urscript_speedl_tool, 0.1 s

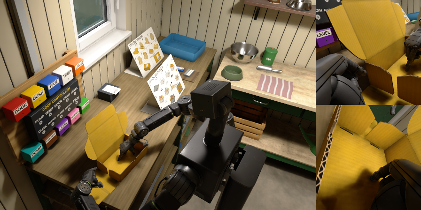R -108 1200 959, -1 100 0, -88 -1 -48, 61, tips 13 -11 103, 13 87 104, 5 37 62, -8 33 56, -18 32 50. L -230 1135 774, 41 80 43, 43 25 -87, 60, tips 13 11 103, 13 -88 104, 5 -36 62, -8 -34 55, -18 -33 50. Base. Camera 1210, 4 64 77, 100 -6 0

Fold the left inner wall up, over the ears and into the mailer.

speedl(in_tool([0.000, 0.000, 0.000, 0.00, 0.00, 0.00]), a=5) # right
rq_move(110) # right
set_thumb([0.000, 0.000, 0.000]) # right
set_index([0.000, 0.000, 0.000]) # right
set_middle([0.000, 0.000, 0.000]) # right
set_ring([0.000, 0.000, 0.000]) # right
set_little([0.000, 0.000, 0.000]) # right
speedl(in_tool([-0.015, 0.014, -0.020, -0.20, -0.35, 0.64]), a=5) # left
rq_move(64) # left
set_thumb([0.000, 0.000, 0.000]) # left
set_index([0.000, 0.000, 0.000]) # left
set_middle([0.000, 0.000, 0.000]) # left
set_ring([0.000, 0.000, 0.000]) # left
set_little([0.000, 0.000, 0.000]) # left
set_base([0.000, 0.000, 0.00])
